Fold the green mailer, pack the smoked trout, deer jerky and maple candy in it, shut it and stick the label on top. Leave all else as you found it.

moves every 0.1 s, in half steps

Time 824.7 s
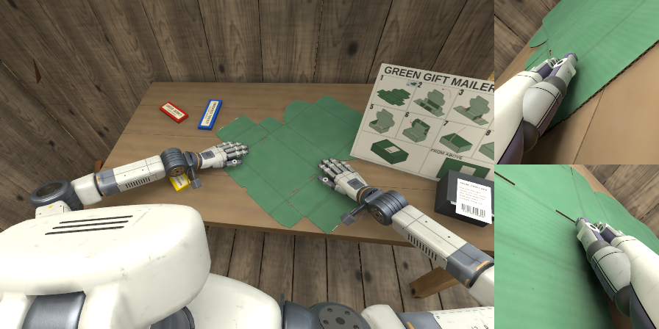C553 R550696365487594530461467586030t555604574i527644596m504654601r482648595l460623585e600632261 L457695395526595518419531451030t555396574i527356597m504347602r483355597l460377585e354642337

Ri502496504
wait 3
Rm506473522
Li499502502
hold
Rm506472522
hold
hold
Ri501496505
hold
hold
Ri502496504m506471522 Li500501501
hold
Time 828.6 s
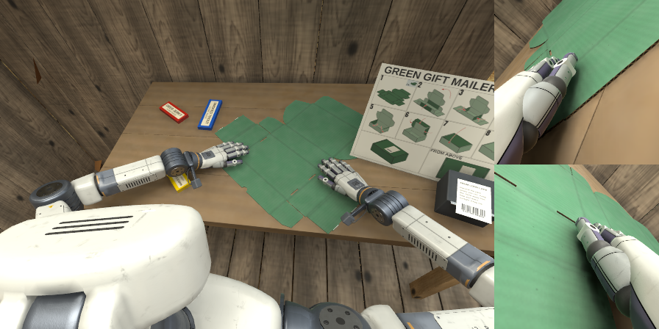C553 R550695365486594531461467586029t555604574i527643598m504653602r482648595l460623585e600631261 L457695395526595518419531451029t555396574i527357597m504347602r483355597l460377585e354642338

Ri501494505
Ri501497503m507473521
Ri501497502 Li500502502
Lm490517515
hold
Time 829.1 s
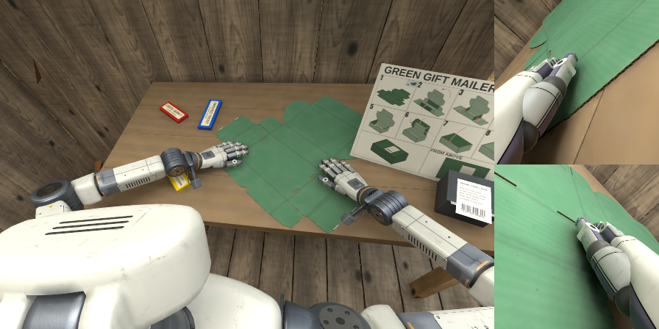C553 R550695365487594530461467586029t555604574i527643596m504653602r482648595l460623585e600632261 L457695395526595518419531451030t555396574i527357597m504347602r483355597l460377585e354642338

Ri501498503
Ri501499502 Li499502502
Ri501498503m508473521
Ri501497504
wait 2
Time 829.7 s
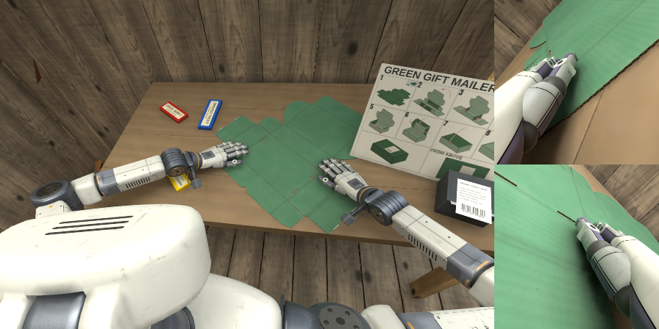C553 R550695365487594530461467586030t555604574i527644597m504654602r482648595l460623585e600632261 L457695395526595518419531451030t555396574i527356596m504346602r483355597l460377585e354642338

Ri501498502
hold
hold
Ri501497503 Li500502503
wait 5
Ri500497503
Rm508474521
Li500503502
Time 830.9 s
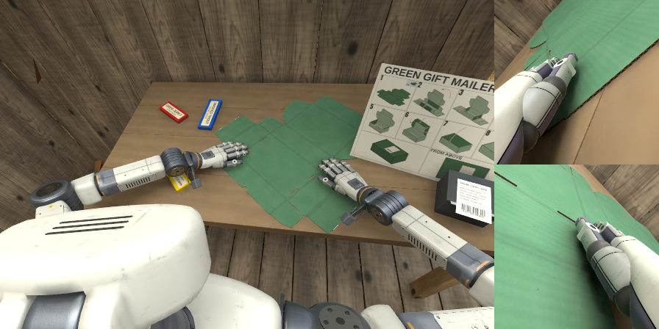C553 R550695365487594530461467586030t555604574i527643597m504654602r482648595l460623585e600632261 L457695395526595518419531451030t555396574i527356597m504346602r483355597l460377585e354642338

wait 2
Ri500496504m508473522
Li499503503m490518515
Ri500496505m508472522
Ri501497504m508473521
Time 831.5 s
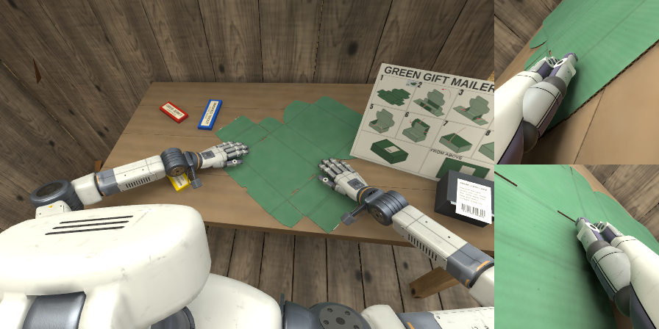C553 R550695365487594530461467586030t555604574i527644597m504654601r482648595l460623585e600632261 L457695395526595518419531451029t555396574i527357597m504347602r483355597l460377585e354642338

Ri501496505
Rm508473521
Rm508473521 Li500502503
Ri500497504 Lm490517515
R501530491487496494500 L493526503
R505530492487492494500i500496504 L497526482488490511500i500502502
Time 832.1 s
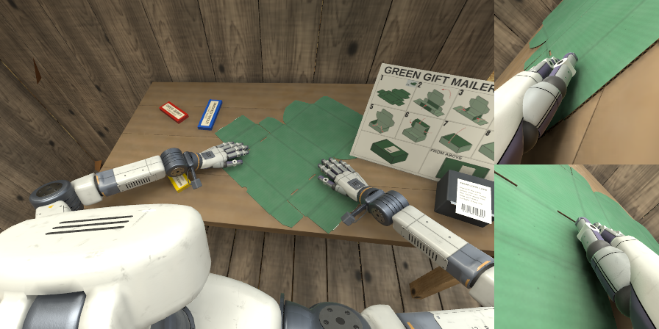C553 R550695365486594530461467586030t555604574i527644597m505654602r482648595l460623585e600631261 L458695394525595518419531450030t555396574i526357597m503346602r483355597l460377585e354642337

R514530490487490494500i500493507m508472521 L501526461488486511500i500502502
R518532483487486494500i500494506m507473521 L502526444488484511500m494518516
R521530478485484493500i499498502 L503526436489482510500i502503504m495518516r500501501
R524532477485482493500i497498502 L505526432489482510500i503503504m498518517
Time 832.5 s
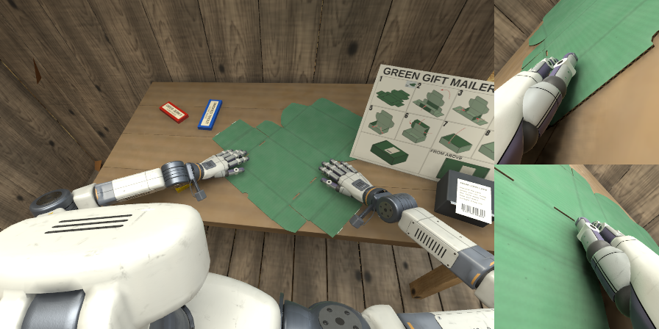C553 R553695364485594530453466582029t555604574i530643597m509653602r482648595l460623585e600630260 L459695383523595519424530442031t555396574i524356596m495345600r482354596l460377585e352648334

R524532480484482495500m503474520 L505524435490482508500m500519517r500502502
R521530482486486496500i496497503 L503524446490486508500i504504505m502518517
R517530485486490496500 L502524459490490508500m503518517r501502503
Ri496497503 Li504504504m504519518
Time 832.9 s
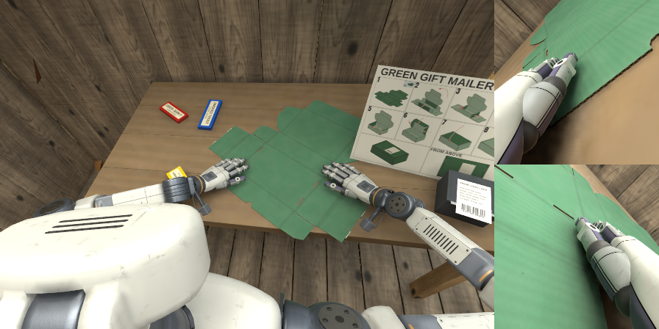C553 R555696362483594529447466578030t555604574i528644596m510654602r482648595l460623585e600630258 L460695374522595521430530435031t555396574i526356596m495346600r482354596l460377585e351653330

R511528490m501474521 L499524490i503503503m505520518r501503503
Ri496496504m500474521 Li503503504m506520518r501503503
Li502504505m506520518
Ri497496505m499474521 Li502503504m507520518
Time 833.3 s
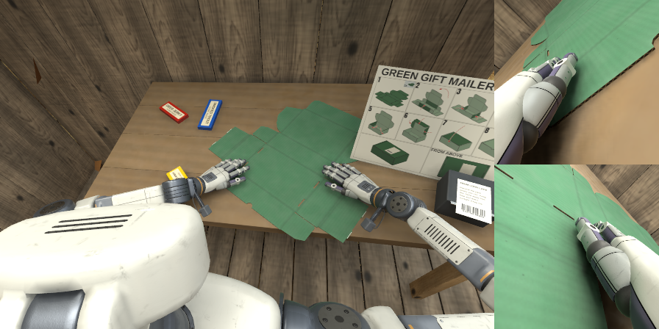C553 R555695361482594529447466578030t555604574i526643597m509653602r482648595l460623585e600630258 L460695373522595521430530435030t555396574i528356597m497346601r483355597l460377585e351654329

Ri497495505m499474520 Li501504504m507520518
Ri497496505m498474520 Lm508520518
Ri498497504m498474520 Li500503503r499502503
Ri498497504m497475520 Li499503503m509521518
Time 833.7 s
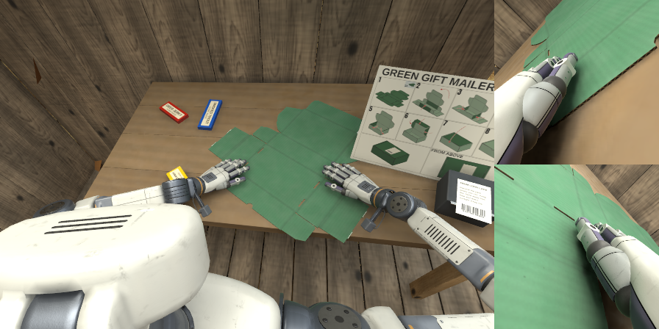C553 R555695361482594529447466578029t555604574i525643597m508653602r482648595l460623585e600630258 L460695373522595521430530435030t555396574i529356597m499346601r484355597l460377585e351654329

Ri499497503m497475520 Li498504504m509521518
Ri499498502m496475520 Lm510521518r498501501
Ri500497503m496475520 Lm510521518r498501501
Rm495475520 Li497503504m511521518r497501501
Lm511521518
Ri501497503m495475520 Li496503503m512521518
Lm512521518r499501501
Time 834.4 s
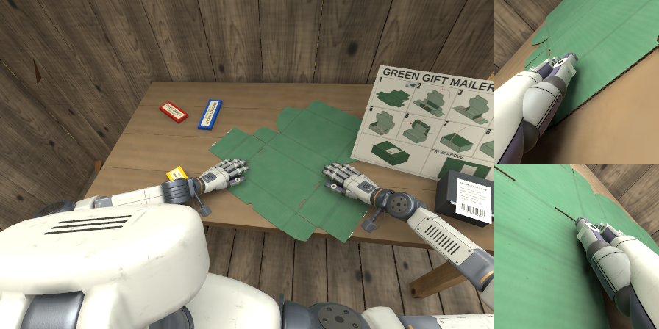C553 R555695361482594529446466577029t555604574i525643597m506653602r482648595l460623585e600630257 L460695373522595521430531435029t555396574i529357597m501347602r482355597l460377585e351654329

Rm495475520 Li496503503m512521518
Ri502498503 L501526498i496503503m512521518
Rm494476520 Lr499502501
Ri503498503 Lm511522518
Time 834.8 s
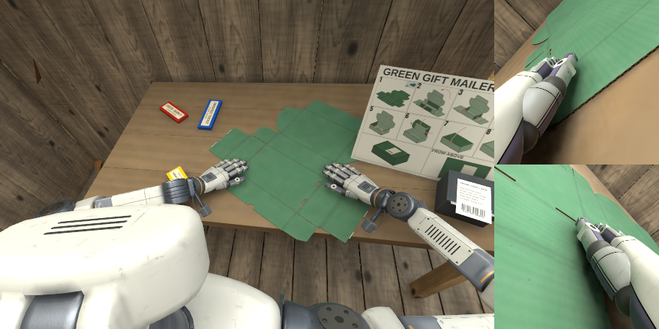C553 R555696361483594529446466577030t555604574i525644597m505653602r482648595l460623585e600630257 L459695374522595521431531435029t555396574i526357597m504346602r482355597l460377585e351654329

Ri503498502 Li497503504r500502501
hold
Li498503503r500501501
Ri503497502 Lm510521517r500500501
